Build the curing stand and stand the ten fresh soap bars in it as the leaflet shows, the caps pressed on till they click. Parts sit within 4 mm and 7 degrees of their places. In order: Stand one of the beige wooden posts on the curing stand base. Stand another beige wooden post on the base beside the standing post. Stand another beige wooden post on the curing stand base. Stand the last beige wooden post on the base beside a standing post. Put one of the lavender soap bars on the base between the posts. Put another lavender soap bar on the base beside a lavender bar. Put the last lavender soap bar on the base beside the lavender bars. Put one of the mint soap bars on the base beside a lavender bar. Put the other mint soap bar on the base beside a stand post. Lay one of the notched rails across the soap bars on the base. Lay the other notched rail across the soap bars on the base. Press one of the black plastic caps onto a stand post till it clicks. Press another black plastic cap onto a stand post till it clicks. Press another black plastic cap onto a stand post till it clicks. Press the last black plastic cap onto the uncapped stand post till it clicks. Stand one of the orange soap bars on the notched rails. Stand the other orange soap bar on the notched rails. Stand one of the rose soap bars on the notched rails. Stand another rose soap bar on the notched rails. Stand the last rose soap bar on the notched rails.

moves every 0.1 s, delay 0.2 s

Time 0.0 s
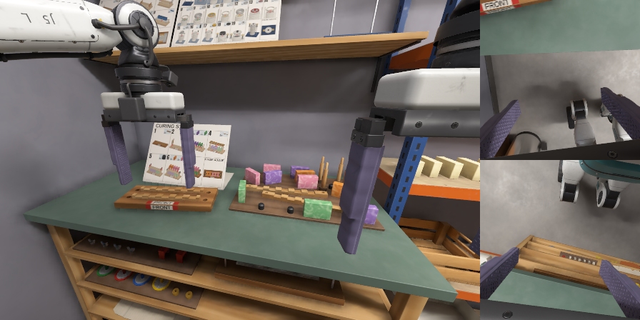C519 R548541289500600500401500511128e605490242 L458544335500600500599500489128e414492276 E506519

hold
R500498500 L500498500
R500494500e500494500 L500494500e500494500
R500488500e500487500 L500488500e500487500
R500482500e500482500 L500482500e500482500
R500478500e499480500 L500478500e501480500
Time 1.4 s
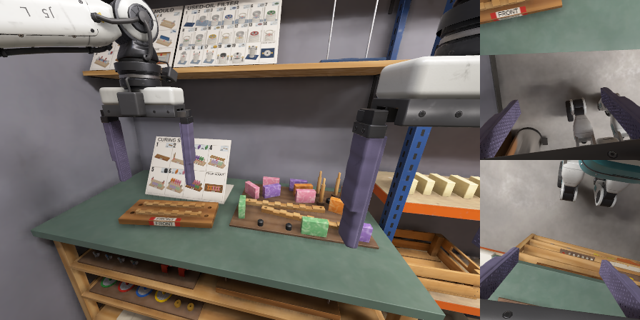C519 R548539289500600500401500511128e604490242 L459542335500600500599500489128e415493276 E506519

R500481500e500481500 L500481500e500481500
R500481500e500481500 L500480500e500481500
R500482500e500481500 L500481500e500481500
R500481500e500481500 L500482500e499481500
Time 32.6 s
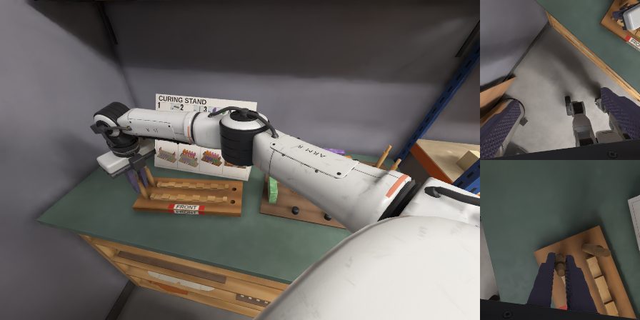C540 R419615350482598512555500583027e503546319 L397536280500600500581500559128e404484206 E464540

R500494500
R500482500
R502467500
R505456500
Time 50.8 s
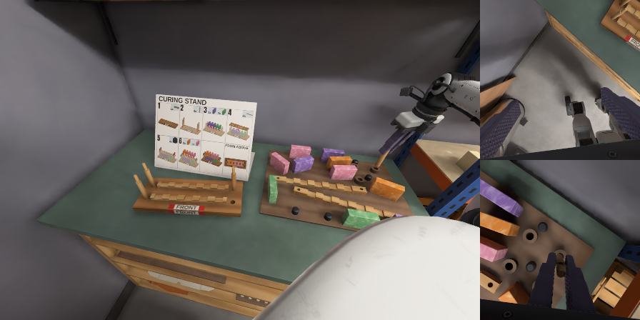C540 R638605389495598520597500525015e617539305 L397536280500600500581500559128e404484206 E464540

R450488486499499501500
R447496485
R446499484
R446501484
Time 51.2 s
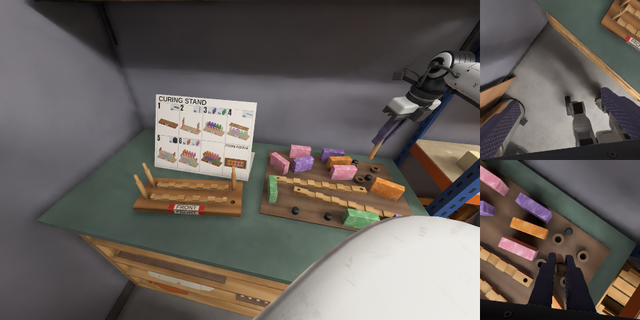C540 R621594384496598521597499525015e622538296 L397536280500600500581500559128e404484206 E464540

R446502484499499501500e501502499
R446502484e499502502
R446502484e497501507
R445502484499499501500e495500510
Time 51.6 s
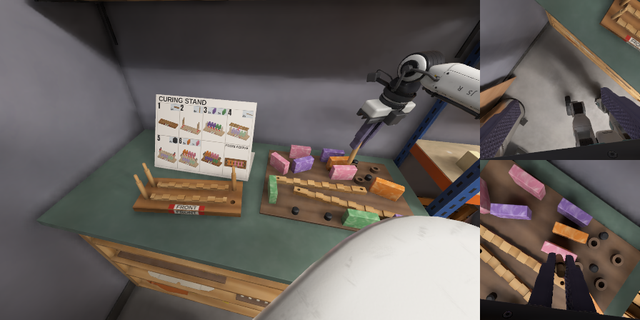C540 R597593378496598521597499525015e623538293 L397536280500600500581500559128e404484206 E464540

R445501485e493501514
R447501485
R447501485
R447501485
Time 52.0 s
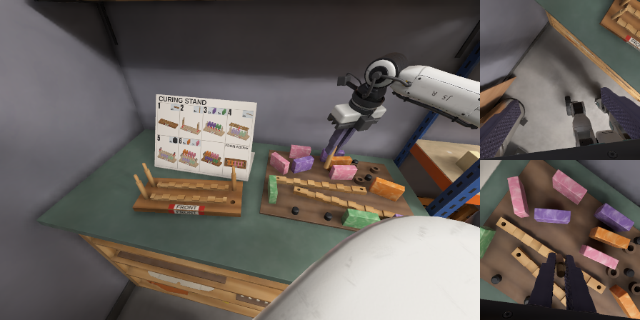C540 R574593371495598521597499526015e621538297 L397536280500600500581500559128e404484206 E464540

R447501485500499501500
R448501485
R448501485
R447500485e470502532
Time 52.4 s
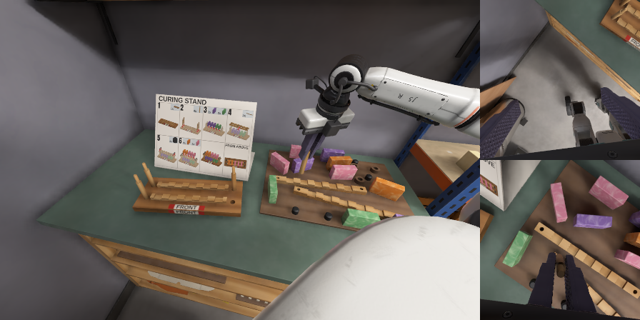C540 R550594364495598521596499527015e615539307 L397536280500600500581500559128e404484206 E464540

R447500484499499500500e466499531 Le499499499
R448500485
R448501485
R448503485500499501500
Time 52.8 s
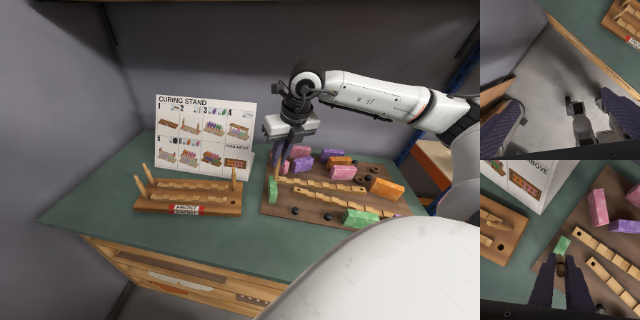C540 R527594357495598520596500527015e601540321 L397536280500600500581500559128e404484206 E464540

R449507486
R453513487
R467521490e470505510
R482525495
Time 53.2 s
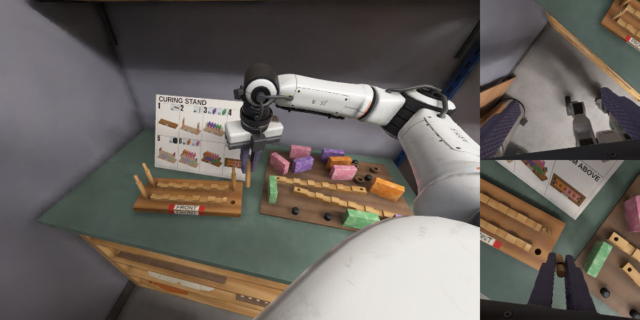C540 R504596350495598520596500528015e581541333 L397536280500600500581500559128e404484206 E464540

R493521498
R498516499
R500509500
hold
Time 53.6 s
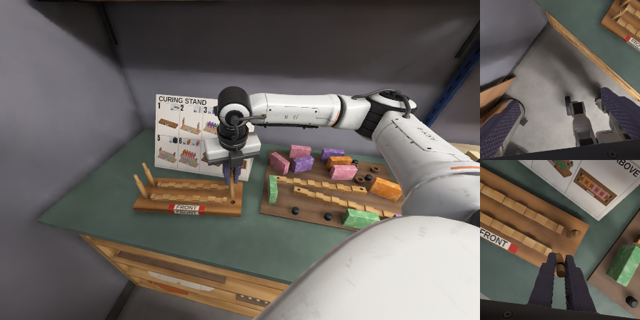C540 R494605347494598520596500528015e573544335 L397536280500600500581500559128e404484206 E464540

hold
hold
hold
R501504499
R502508498
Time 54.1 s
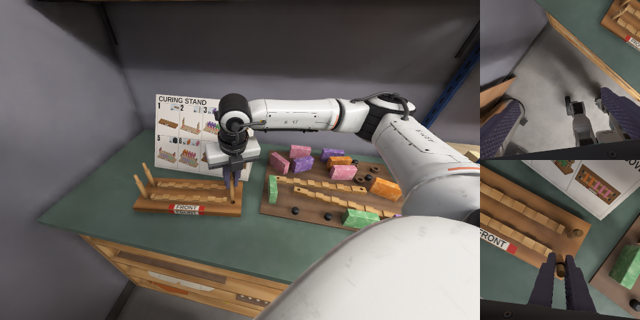C540 R494608347494598520596500528015e573545335 L397536280500600500581500559128e404484206 E464540

R502509499500500499500
R500508500
R499509500
R500510500
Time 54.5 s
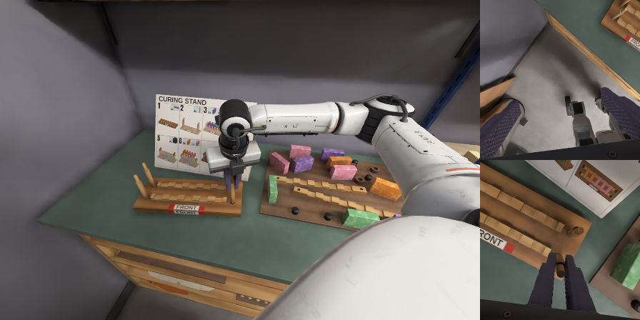C540 R494611347495598520596499528015e573546335 L397536280500600500581500559128e404484206 E464540

R501510500
R500508500
R500505500
hold
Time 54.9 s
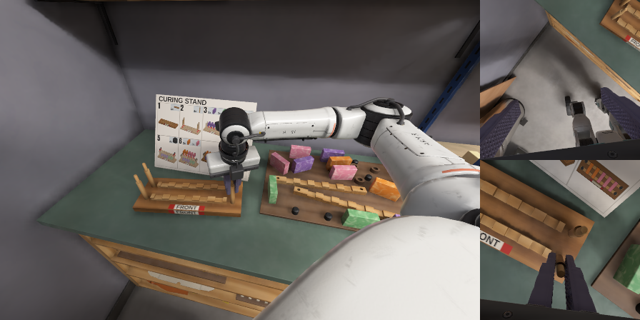C540 R494615347495598520596500528015e573548335 L397536280500600500581500559128e404484206 E464540

hold
hold
R500501500500500500515
hold
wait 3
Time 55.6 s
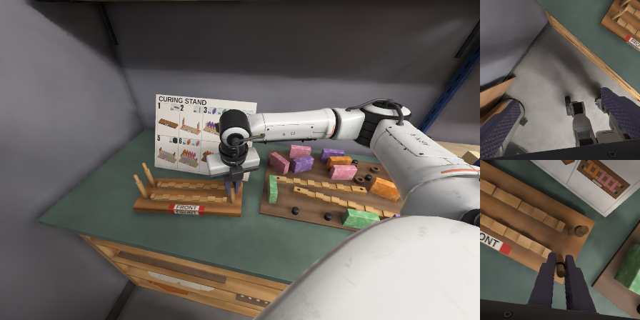C540 R494616347495598520596499528015e573548335 L397536280500600500581500559128e404484206 E464540

hold
R500497500
R500488500
R500477500
R500464500
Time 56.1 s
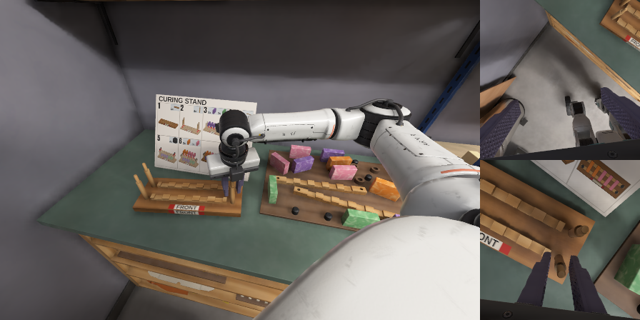C540 R494615347495598520596499528030e573548335 L397536280500600500581500559128e404484206 E464540

R502456502500500500540
R511457507500500500540
R522464514499500500540
R532481521498499499540
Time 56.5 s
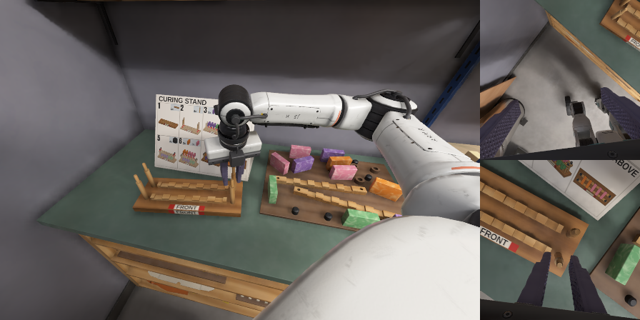C540 R494601347494598520596500529030e573543335 L397536280500600500581500559128e404484206 E464540

R539497525499499499540
R542508526499499500540
R542513526499499500523
R541516526499500499500
